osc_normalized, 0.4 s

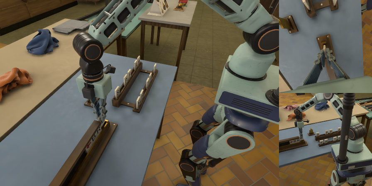R 471 386 122, 1 1 -100, -99 -17 -1, 7. Base. Camera 149 693 612, 34 -67 -66, -88 -47 2

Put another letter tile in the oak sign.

[0.003, 0.010, -0.085, 0.000, 0.000, 0.000, 1.00, 0.000, 0.000, 0.000]
